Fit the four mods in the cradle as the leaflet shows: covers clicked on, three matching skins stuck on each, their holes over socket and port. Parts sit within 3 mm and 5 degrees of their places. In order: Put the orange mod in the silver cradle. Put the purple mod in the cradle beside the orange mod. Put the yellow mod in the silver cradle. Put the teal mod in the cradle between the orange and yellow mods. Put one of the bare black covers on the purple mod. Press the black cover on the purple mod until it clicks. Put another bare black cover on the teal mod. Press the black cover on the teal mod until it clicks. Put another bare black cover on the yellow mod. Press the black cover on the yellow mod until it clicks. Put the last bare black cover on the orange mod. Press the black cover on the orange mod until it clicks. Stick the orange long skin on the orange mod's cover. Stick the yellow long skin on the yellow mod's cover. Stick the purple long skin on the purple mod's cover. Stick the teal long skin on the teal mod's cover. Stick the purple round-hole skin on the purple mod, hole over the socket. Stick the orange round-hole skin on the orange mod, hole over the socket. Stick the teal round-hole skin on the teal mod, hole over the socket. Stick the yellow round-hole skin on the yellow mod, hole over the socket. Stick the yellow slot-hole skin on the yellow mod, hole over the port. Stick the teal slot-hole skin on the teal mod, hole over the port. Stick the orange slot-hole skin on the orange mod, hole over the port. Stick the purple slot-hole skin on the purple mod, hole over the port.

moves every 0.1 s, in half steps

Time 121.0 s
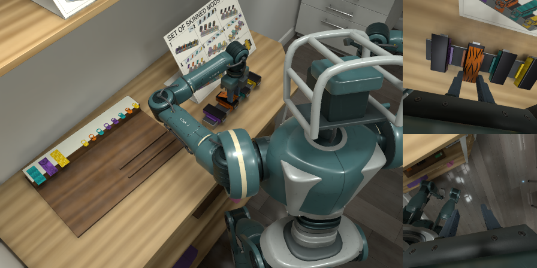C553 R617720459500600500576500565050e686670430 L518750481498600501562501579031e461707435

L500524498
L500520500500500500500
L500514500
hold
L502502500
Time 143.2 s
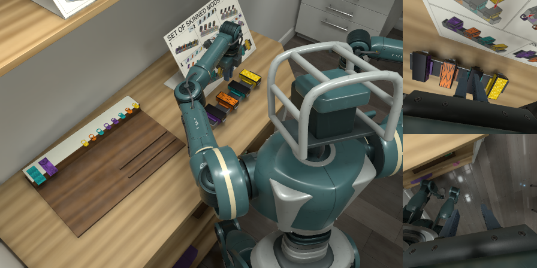C553 R600720451500600500570500571050e673670427 L511745501499600500555500583013e482698435

B486517517
B493508508
hold
hold
hold
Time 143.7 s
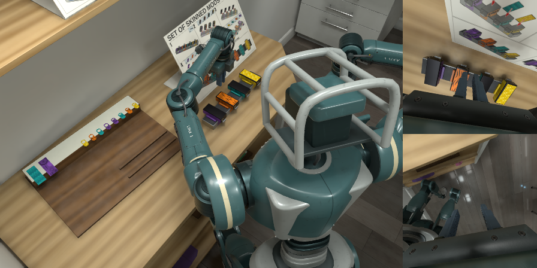C553 R596720448500600500569500573050e667670426 L506745496499600500553500585013e476698428

hold
hold
hold
L480500480500500500523
L459500459500502500500
L437500440
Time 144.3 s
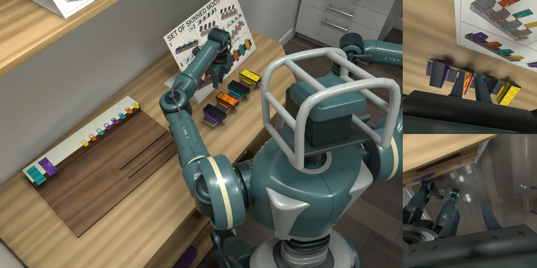C553 R596720448500600500569500573050e667670426 L502745492499600501554500584028e469698426

L427500432500504500500
L419500428498504500500
L417502427498504500500
L414502433498504500500
L411500436498504500500
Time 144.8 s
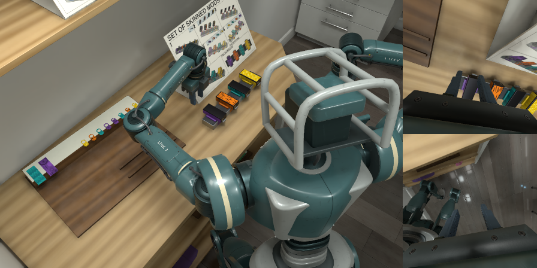C553 R596720448500600500569500573050e667670426 L481745474499600501557500582036e444701410

L406500439498504500500
L407500443
L407500445500504500500
L406500447
L404500449500504500500
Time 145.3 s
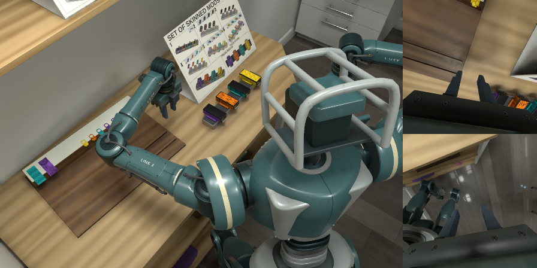C553 R596720448500600500569500573050e667670426 L456745458499600501559500580036e428702389

L404500449
L406502449498504500500
L406502449
L404500449500502500500
L404498449500504502500
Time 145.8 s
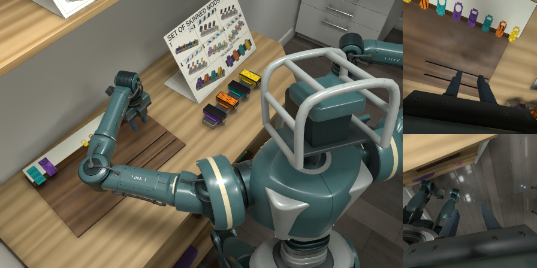C553 R596720448500600500569500573050e667670426 L431745444500600501562500579036e421701370

L406500449500504502500
L406500449
L404500449500502500500
L404500449500504500500
L406500449500504500500
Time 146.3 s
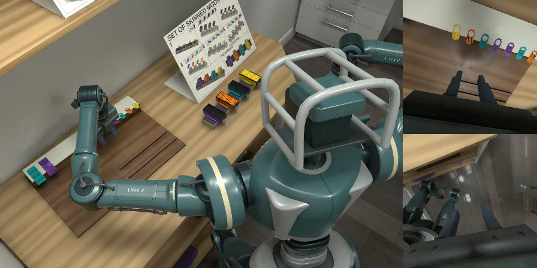C553 R596720448500600500569500573050e667670426 L405745430499600500564500577036e419700357

L406500449502504500500
L404500449
L404500449500502502500
L404500449500504502500
L406502449
